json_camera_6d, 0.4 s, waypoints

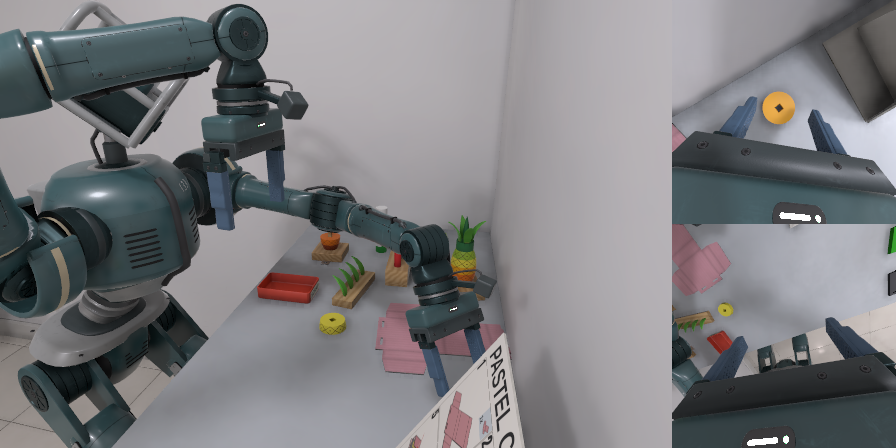R -111 -25 577, 3 93 35, -40 33 -85, 110. L 193 235 657, 26 96 -10, -86 19 -48, 72. Base. Camera 535, -3 -94 -35
{"right": {"position": [-0.111, -0.025, 0.577], "rotation": [0.914, 0.118, -0.388, -0.404, 0.335, -0.851], "gripper": 0.110}, "left": {"position": [0.193, 0.235, 0.657], "rotation": [0.443, -0.208, -0.872, -0.857, 0.186, -0.480], "gripper": 0.072}, "base": [0.000, 0.000, 0.000]}

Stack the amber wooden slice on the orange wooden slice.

{"right": {"position": [-0.111, -0.025, 0.577], "rotation": [0.914, 0.118, -0.388, -0.404, 0.335, -0.851], "gripper": 0.110}, "left": {"position": [0.199, 0.292, 0.677], "rotation": [0.435, -0.207, -0.877, -0.859, 0.197, -0.472], "gripper": 0.072}, "base": [0.000, 0.000, 0.000]}
